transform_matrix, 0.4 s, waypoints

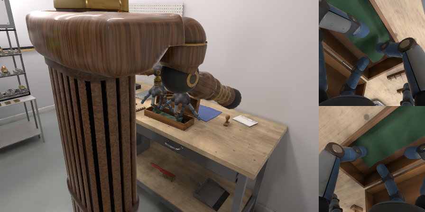R 599 177 70, 0 0 -100, 96 29 0, 39, tips 0 -29 179, 146 0 157, 0 29 179, -146 0 157. L 571 377 72, 0 0 -100, -96 -29 0, 27, tips 0 23 177, 130 0 170, 0 -23 177, -135 0 166. Base. Camera -436 -684 724, 64 66 -40, 73 -69 3
right matrix: -0.291 0.957 0.000 0.599 0.957 0.291 0.001 0.177 0.001 0.001 -1.000 0.070; gripper: 0.039; thumb: 0.000 -0.029 0.179; index: 0.146 0.000 0.157; middle: 0.000 0.029 0.179; ring: -0.146 0.000 0.157
left matrix: 0.288 -0.958 -0.003 0.571 -0.958 -0.288 0.003 0.377 -0.003 0.002 -1.000 0.072; gripper: 0.027; thumb: 0.000 0.023 0.177; index: 0.130 0.000 0.170; middle: 0.000 -0.023 0.177; ring: -0.135 0.000 0.166
base: 0.000 0.000 0.000

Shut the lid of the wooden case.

right matrix: -0.291 0.957 -0.002 0.583 0.957 0.291 0.000 0.178 0.001 -0.002 -1.000 0.126; middle: 0.000 0.030 0.179
left matrix: 0.288 -0.958 -0.005 0.556 -0.958 -0.288 0.002 0.418 -0.003 0.004 -1.000 0.125; gripper: 0.038; thumb: 0.000 0.029 0.179; index: 0.143 0.000 0.160; middle: 0.000 -0.029 0.179; ring: -0.146 0.000 0.158
